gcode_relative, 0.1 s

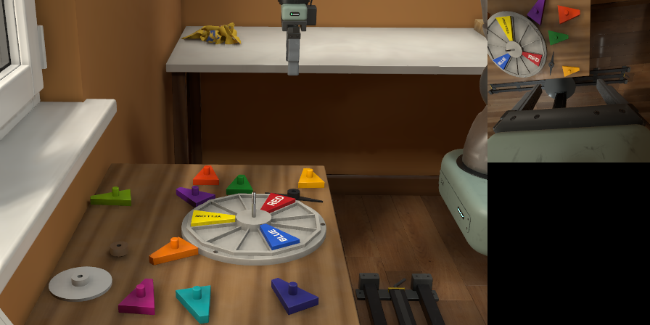R 437 -154 266, 0 0 -100, 0 -100 0, 110. Base. Camera 499 1264 603, 2 -93 -37, -100 -3 0

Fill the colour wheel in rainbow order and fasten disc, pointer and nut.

M100 (base) 0.0 13.5 0.0
